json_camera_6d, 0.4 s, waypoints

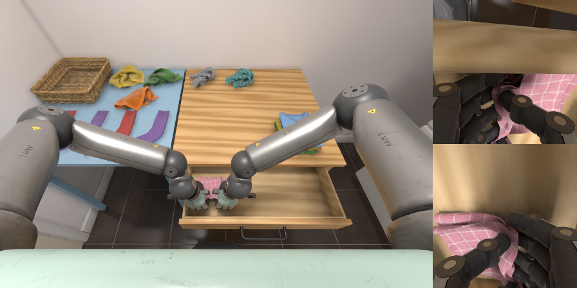R 25 219 722, -17 42 89, -3 90 -43, 0, tips 0 -3 141, 23 11 146, 0 15 147, -23 10 147. L -59 222 722, 17 43 89, -3 -90 44, 1, tips 0 2 141, 23 -11 147, 0 -16 148, -23 -9 147. Base. Head 0 54. Camera 1445, 0 -58 -82
{"right": {"position": [0.025, 0.219, 0.722], "rotation": [0.985, 0.105, 0.140, -0.035, 0.900, -0.434], "gripper": 0.000, "thumb": [0.000, -0.003, 0.141], "index": [0.023, 0.011, 0.146], "middle": [0.000, 0.015, 0.147], "ring": [-0.023, 0.010, 0.147]}, "left": {"position": [-0.059, 0.222, 0.722], "rotation": [-0.985, 0.105, 0.138, -0.034, -0.899, 0.437], "gripper": 0.001, "thumb": [0.000, 0.002, 0.141], "index": [0.023, -0.011, 0.147], "middle": [0.000, -0.016, 0.148], "ring": [-0.023, -0.009, 0.147]}, "base": [0.000, 0.000, 0.000], "head": [0.001, 0.950]}

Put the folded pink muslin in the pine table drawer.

{"right": {"position": [0.026, 0.223, 0.721], "rotation": [0.985, 0.107, 0.138, -0.026, 0.872, -0.489], "gripper": 0.030, "thumb": [0.000, -0.031, 0.146], "index": [0.023, 0.021, 0.147], "middle": [0.000, 0.021, 0.146], "ring": [-0.023, 0.023, 0.147]}, "left": {"position": [-0.060, 0.225, 0.721], "rotation": [-0.985, 0.100, 0.142, -0.017, -0.870, 0.492], "gripper": 0.029, "thumb": [0.000, 0.032, 0.146], "index": [0.023, -0.021, 0.147], "middle": [0.000, -0.020, 0.146], "ring": [-0.023, -0.024, 0.146]}, "base": [0.000, 0.000, 0.000], "head": [0.003, 0.950]}
